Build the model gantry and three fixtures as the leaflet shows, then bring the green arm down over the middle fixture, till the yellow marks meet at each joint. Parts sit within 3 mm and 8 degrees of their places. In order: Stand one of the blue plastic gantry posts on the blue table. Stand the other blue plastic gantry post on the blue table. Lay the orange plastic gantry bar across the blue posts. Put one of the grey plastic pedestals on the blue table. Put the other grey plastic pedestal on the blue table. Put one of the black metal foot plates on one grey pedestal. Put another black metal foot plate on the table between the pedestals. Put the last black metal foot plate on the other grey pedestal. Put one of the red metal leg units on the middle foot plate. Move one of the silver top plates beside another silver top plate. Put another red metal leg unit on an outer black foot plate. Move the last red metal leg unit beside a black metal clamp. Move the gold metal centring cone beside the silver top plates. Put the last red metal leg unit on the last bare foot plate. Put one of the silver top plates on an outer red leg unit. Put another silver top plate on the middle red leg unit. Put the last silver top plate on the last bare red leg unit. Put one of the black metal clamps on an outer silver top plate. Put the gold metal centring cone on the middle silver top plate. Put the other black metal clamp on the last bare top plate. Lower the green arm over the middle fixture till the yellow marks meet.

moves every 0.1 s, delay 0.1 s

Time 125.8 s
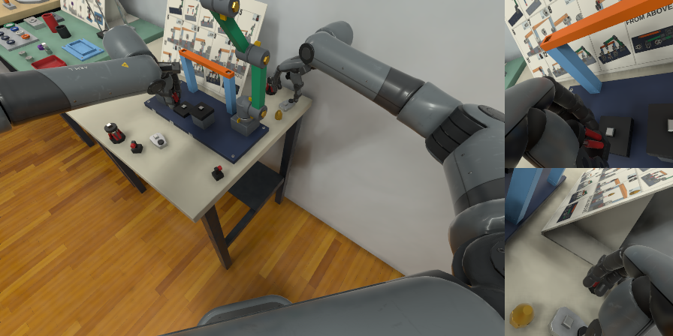C554 R529612408500600500433500574064t517506624i527587625m506587625r487540566e587565312 L441606395501600498502498400032t517481624i525433625m506431624r486457556e402541288 E489554

L500496513
hold
hold
hold
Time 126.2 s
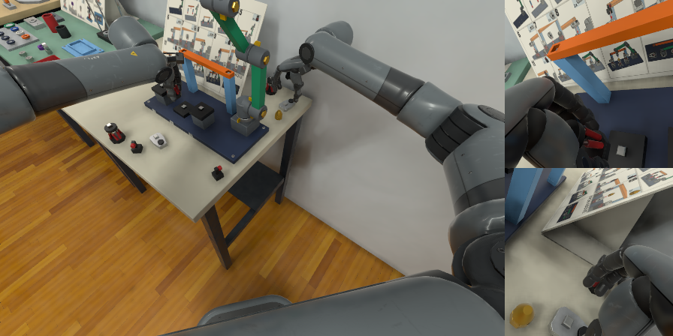C554 R529612408500600500433500574064t517506624i527587625m506587625r487540566e587565312 L441605400500600499504499400032t517481624i525433625m506431624r486457556e408542292 E489554

L504505500
L509511500501501501500
L511514500e505504505
L511514500
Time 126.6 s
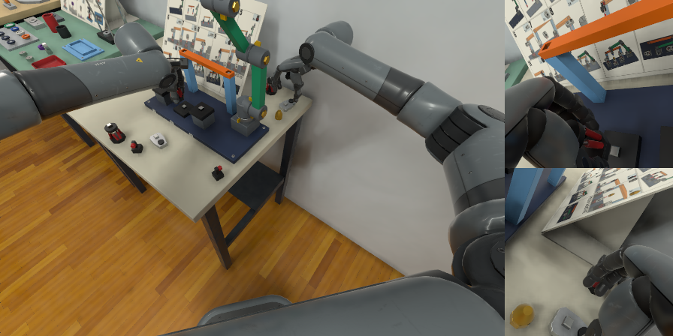C554 R529612408500600500433500574064t517506624i527587625m506587625r487540566e587565312 L443608400499600500503500400032t517481624i525433625m506431624r486457556e408543293 E489554

L507512500
L504512500
L501509500
L500506500
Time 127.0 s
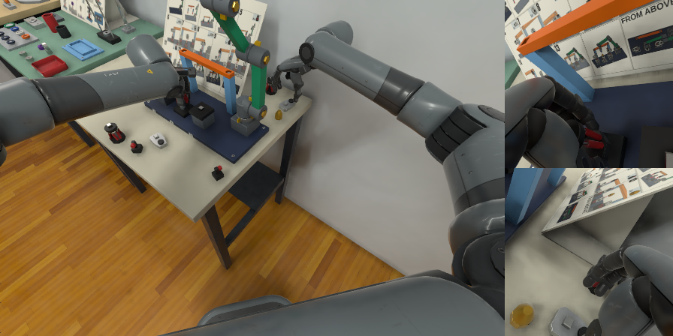C554 R529612408500600500433500574064t517506624i527587625m506587625r487540566e587565312 L446614400499600500503500400032t517481624i525433625m506431624r486457556e411545294 E489554

L500504500
L500503500
hold
hold
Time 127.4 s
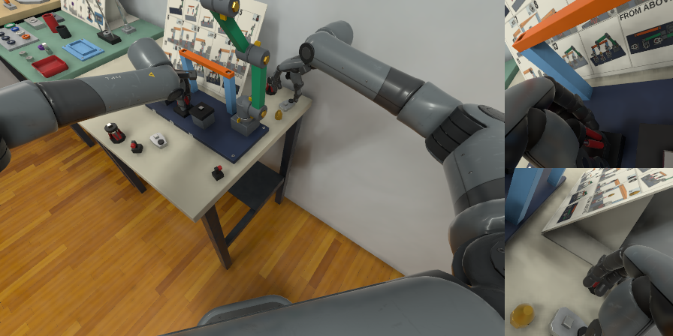C554 R529612408500600500433500574064t517506624i527587625m506587625r487540566e587565312 L446615401499600500503500400032t517481624i525433625m506431624r486457556e411547294 E489554

L500499499
L500497499
L499497499
hold
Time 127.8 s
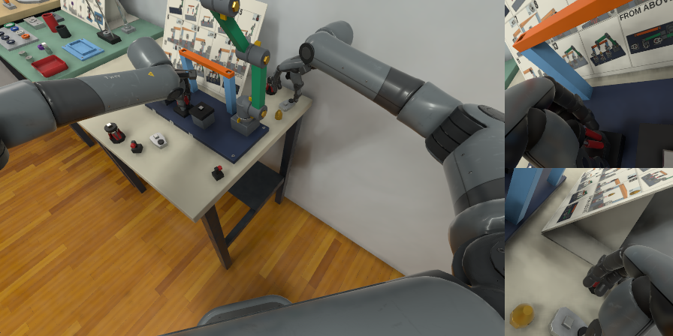C554 R529612408500600500433500574064t517506624i527587625m506587625r487540566e587565312 L446614400499600500503500400032t517481624i525433625m506431624r486457556e411546294 E489554

L500500499
L500502500
L500503500
L500503500
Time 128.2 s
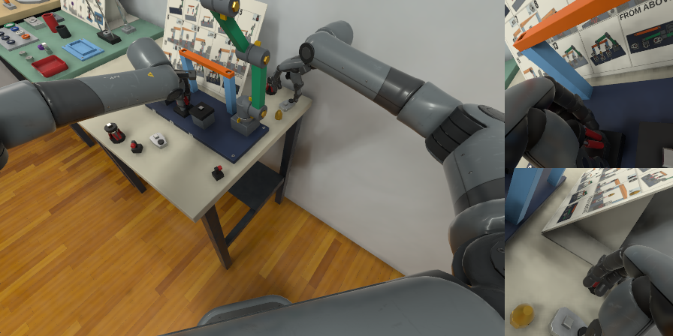C554 R529612408500600500433500574064t517506624i527587625m506587625r487540566e587565312 L446615400499600500503500400032t517481624i525433625m506431624r486457556e410546294 E489554

hold
hold
hold
L500501500
L500503500
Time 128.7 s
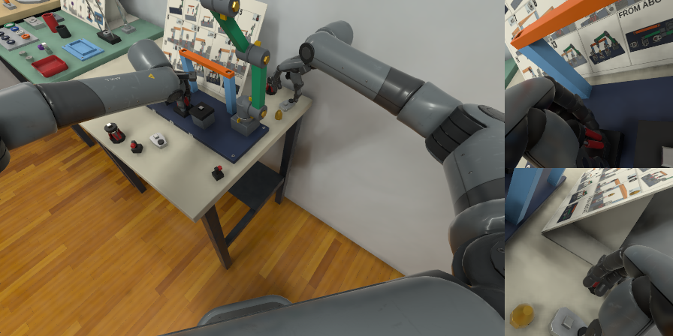C554 R529612408500600500433500574064t517506624i527587625m506587625r487540566e587565312 L446616400499600500503500400032t517481624i525433625m506431624r486457556e411547294 E489554

L500504500
L500504500
hold
hold
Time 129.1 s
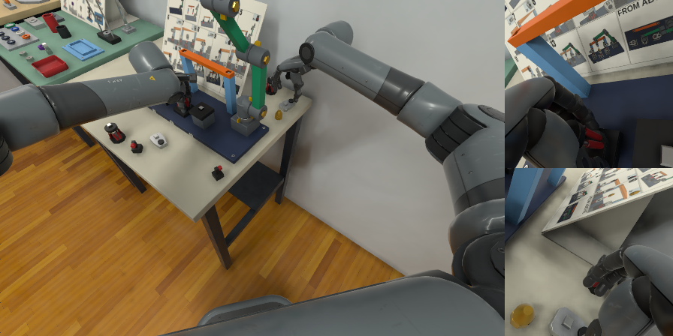C554 R529612408500600500433500574064t517506624i527587625m506587625r487540566e587565312 L446617400499600500503500400032t517481624i525434625m506431624r486457556e411548294 E489554

hold
L500502499t502479495i499510497m500510496
L500501499t500499500i500500501m500501500
Lt500501500i500499500m500499500
Lt500501500i500499500m500499500
Lt500501500i500498500m500498500
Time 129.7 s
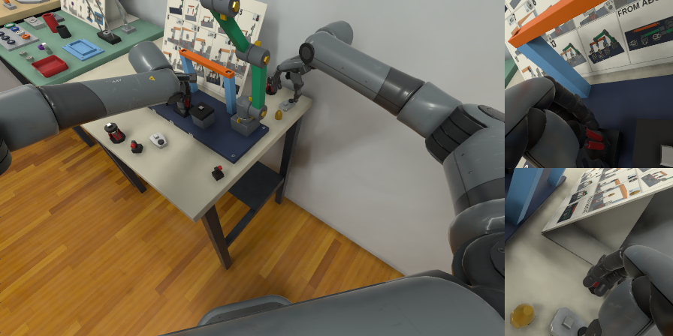C554 R529612408500600500433500574064t517506624i527587625m506587625r487540566e587565312 L446617400499600500503500400036t516484624i525432625m506429625r486457556e411548294 E489554

Lt500502500i500497500m500498500
Lt501505499i501489499m500491499r500501504
Lt501507500i502483499m500489500r500501505
Lt500504500i502483499m500492500r500501505
Lt500501500i501495500r500501506
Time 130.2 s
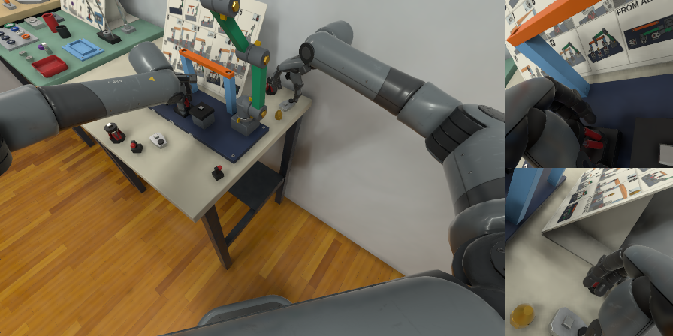C554 R529612408500600500433500574064t517506624i527587625m506587625r487540566e587565312 L446617400499600500503500400053t517489623i527418625m506420624r487458560e411548294 E489554

R500502500t500504500i500497500m500496500 Lt500499500i500502500m500497501r500501505
R500509499500501500500t500505500i500495500m500495500 Lr500501504
R500517498500502500500t500501500i500499500m500499500 Lt500499500
R500521498t501511500i500495500m500495499r500500499
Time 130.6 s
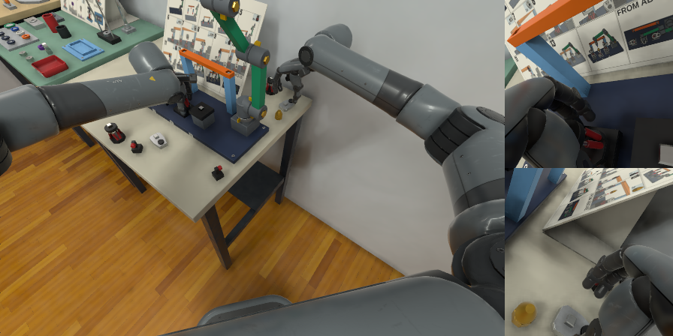C554 R529615408500600500434500575056t517510624i527583625m506583625r487540566e587565312 L446617400499600500503500400055t517489624i527417624m506418624r487460566e411548294 E489554

R501521499500501500500t500502500i500498500m500499500r500500501
R500518499t500509499i500495500m500494499r500500499
R500513499t500497500i500501500m500501500r500500501 Lm500498500
R500506500i500501500
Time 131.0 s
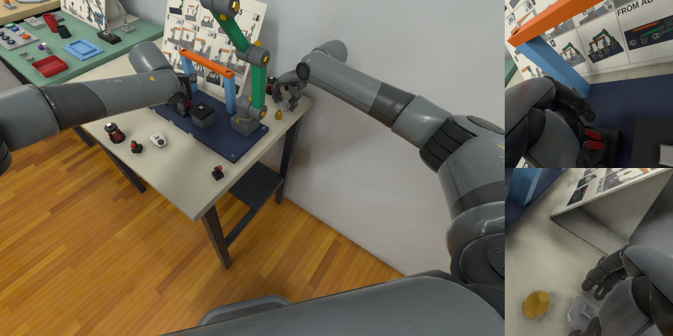C554 R529623407500600500435500576046t517517623i527580625m506579624r487540566e587569311 L446617400499600500503500400054t517489623i527417624m506418625r487460566e411548294 E489554

Rt500495500
Lm500498501
Lm500499501
Rt500504500i500496500m500496500
Rt500506500i500495500m500495500
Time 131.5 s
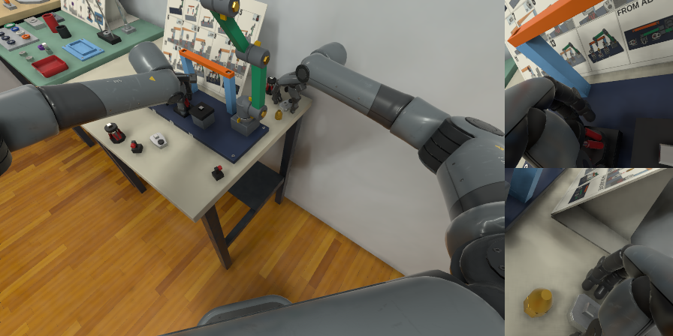C554 R529624407500600500435500576053t517512623i527581625m506581624r487540567e586570311 L446617400499600500503500400054t517489623i527417624m506417625r487460566e411548294 E489554

Rm500495500
Rt500504500i500495500m500495500
Rt500504500i499495500m500495500
Ri499495500m500495500
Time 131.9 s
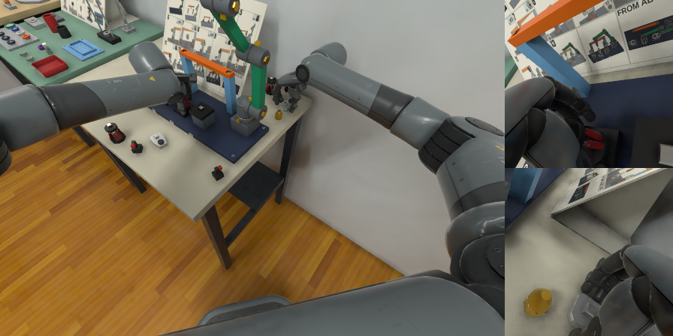C554 R529624407500600500435500576041t517518623i526575625m506574624r487540567e586570311 L446617400499600500503500400054t517489623i527417624m506417625r487460566e411548294 E489554

Rt500504500i499494500m500495500
Rt500504500i499494500m500495500 Lm500499500
Rt500499500i499494500m500499500
Rt500509499i500495499m500496499r500500499
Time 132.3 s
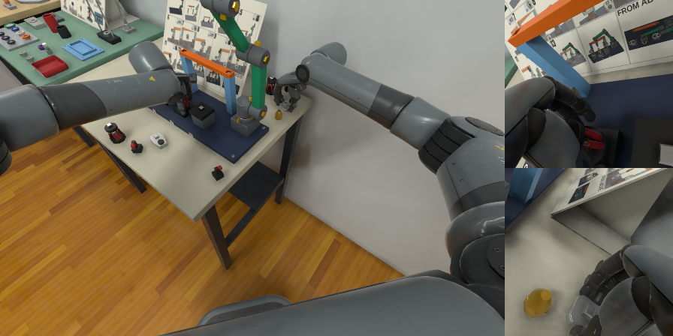C554 R529624407500600500435500576033t517520624i526570625m506570625r487540567e586569311 L446617400499600500503500400054t517489623i527417624m506417625r487460566e411548294 E489554

Rt502524494i499489497m500490496r500500497
Rt504538487i499483494m500484493 Lm500500501
Rt504538486i499482494m500483493r500500497 Lm500500501
Rt505538485i498480493m500481492r500500497 Lm500500501
Rr500500497 Lm500500499
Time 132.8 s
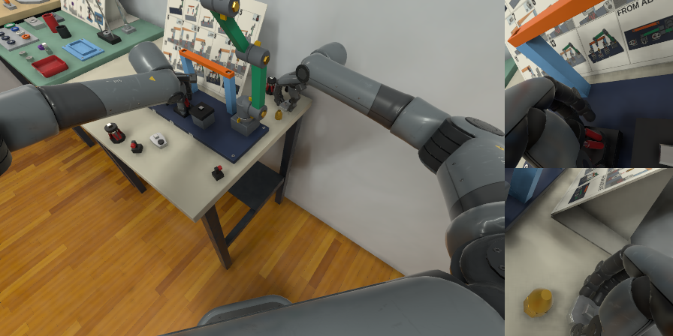C554 R529624407500600500435500576030t516523623i525569625m506569624r487540564e586570311 L446617400499600500503500400054t517489623i527417624m506418625r487460566e411548294 E489554

Rr500500497
Rr500500497
R500497500 L500497500t500504500i500497500m500496500
R500488499r500501498 L500485500i500496500m500494500
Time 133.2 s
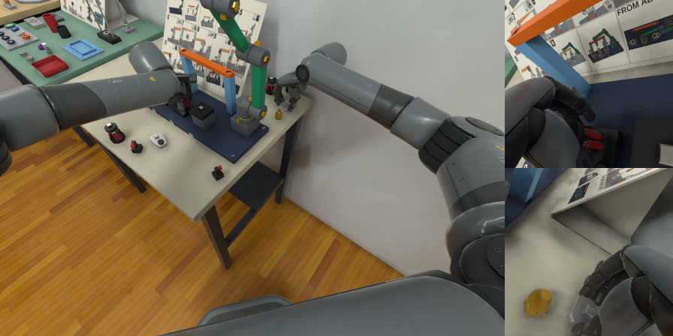C554 R529624407500600500435500576029t516523623i525569625m506569624r487540560e586569311 L446617400499600500503500400054t517489623i527417624m506418624r487460566e411548294 E489554

R500477497 L499470500t500504500m500496500e496482499
R501468488 L497455498500498500500e494474496
R501464476500499500500r500501498 L490452493500494500500
R502467462500497500500e532485481 L473465483500487500500
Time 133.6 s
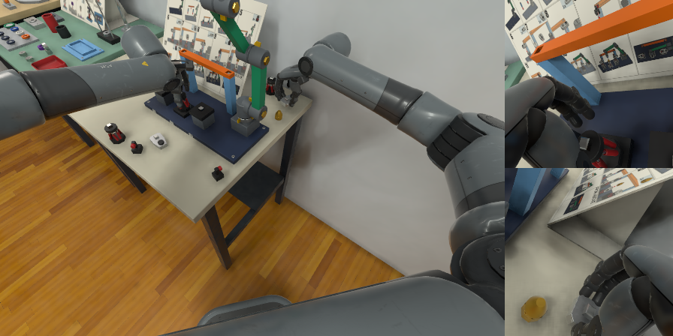C554 R529615405500600500435500576029t516523623i525569625m506569624r487541558e590566310 L445605400499600500504500400063t517493623i527414624m506413624r487460566e409541293 E489554

R502471452500496500500e536482475 L456482475500480500500
R501477445499495500500e536482471 L448500469500476500500
R499482442499494500500 L447510468499474500500
R496486442499493501500 L447514470499473500500
